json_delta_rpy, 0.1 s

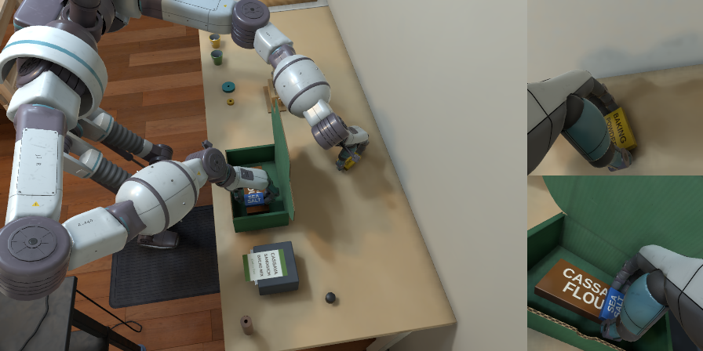R 562 -309 51, 2 -1 -100, 99 14 2, 58, tips 22 16 153, 30 94 154, 6 95 155. L 877 -131 20, 1 1 -100, -69 -73 -1, 73, tips 21 -8 153, 30 -101 154, 6 -102 154. Base. Camera 637 -903 1079, -4 55 -84, 100 3 -3

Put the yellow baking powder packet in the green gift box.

{"right": {"grip": 0.51, "thumb": {"thumb_x": 0.0, "thumb_y": -1.4, "thumb_z": 0.0}, "index": {"index_x": 0.0, "index_y": 2.7, "index_z": 0.1}, "middle": {"middle_x": 0.0, "middle_y": 1.4, "middle_z": 0.0}}, "left": {"grip": 0.48, "middle": {"middle_x": -0.5, "middle_y": -1.3, "middle_z": 0.0}}}
